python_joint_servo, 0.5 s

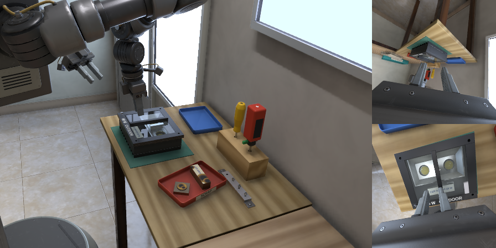R joints 110 23 -127 136 -62 -13 36, 401 -213 110, 14 -5 -99, -35 -94 -1, 23. L joints 68 43 -90 138 -31 -28 82, 381 27 149, 21 -80 -57, 97 26 0, 36. Torso joints 715. Base. Camera -219 -1026 658, 63 59 -50, 71 -70 6
right.servo_j([1.921, 0.407, -2.213, 2.376, -1.077, -0.232, 0.632])
right.gripper.move(0.023)
left.servo_j([1.192, 0.742, -1.572, 2.404, -0.536, -0.496, 1.440])
left.gripper.move(0.036)
torso.move(0.715)
base.move(0.000, 0.000, 0.000)

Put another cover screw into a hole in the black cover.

right.servo_j([2.001, 0.839, -2.216, 2.297, -1.161, -0.094, 0.155])
left.servo_j([1.191, 0.743, -1.572, 2.404, -0.535, -0.496, 1.438])
